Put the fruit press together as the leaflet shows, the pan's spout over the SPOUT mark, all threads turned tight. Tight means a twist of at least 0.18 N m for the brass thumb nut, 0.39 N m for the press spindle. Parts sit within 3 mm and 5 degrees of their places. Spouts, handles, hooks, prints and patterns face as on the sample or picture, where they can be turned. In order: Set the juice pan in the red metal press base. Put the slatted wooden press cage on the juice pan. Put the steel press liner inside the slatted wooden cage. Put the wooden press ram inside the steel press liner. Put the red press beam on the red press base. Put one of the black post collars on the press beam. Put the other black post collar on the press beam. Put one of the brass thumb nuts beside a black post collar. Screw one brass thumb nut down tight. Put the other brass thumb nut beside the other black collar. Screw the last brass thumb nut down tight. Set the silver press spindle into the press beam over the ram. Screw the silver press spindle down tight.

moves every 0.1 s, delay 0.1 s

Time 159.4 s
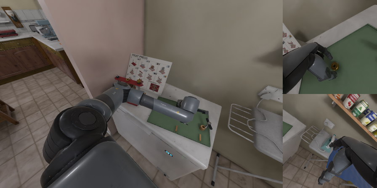C543 R647552240500600500566501575096t517487622i529606623m506607625r482607621e606563158 L571634352500600501477501403025t517483624i526425625m506457575r487460566e475576341 E542543

L500511499
L499506500
hold
L500500500
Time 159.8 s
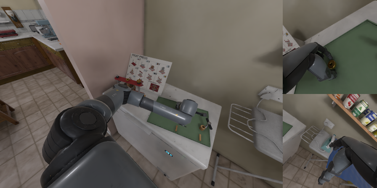C543 R647552240500600500566501575096t517487622i529606623m506607625r482607621e606563158 L571638352500600501477501403025t517483624i526425625m506457575r487460566e475578340 E542543

hold
Lt500497500i500503500
Lt500495500i499505500
Lt500495500i499505500
Lt500495500i499505500
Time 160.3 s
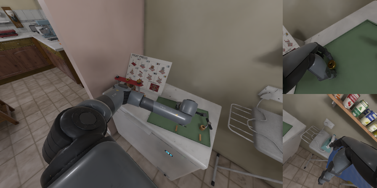C543 R647552240500600500566501575096t517487622i529606623m506607625r482607621e606563158 L571638352500600501477501403021t517479624i526428625m506457575r487460566e475578340 E542543

Lt500496500i499506500
Lt500496500i499506500
Lt500495500i499506500
Lt501497499i500504499
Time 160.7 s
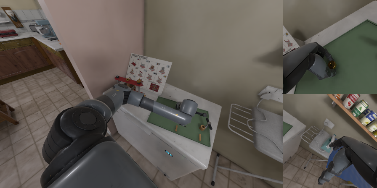C543 R647552240500600500566501575096t517487622i529606623m506607625r482607621e606563158 L571638352500600501477501403014t517476624i525434625m506457575r487460566e475578340 E542543

Lt501491498i499509497m500500498r500500498
Lt502485496i499514495m500500497r500500497
Lt502484496i499515495
Lt503483496i499516495m500500497r500500497
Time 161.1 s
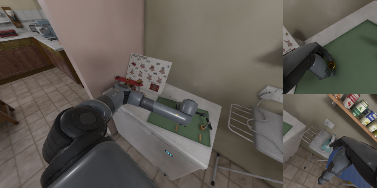C543 R647552240500600500566501575096t517487622i529606623m506607625r482607621e606563158 L571638352500600501477501403012t516474623i525435625m506457573r487460564e475578340 E542543

Lm500500497r500500497
Lm500500497
Lm500500497r500500497
L500498500
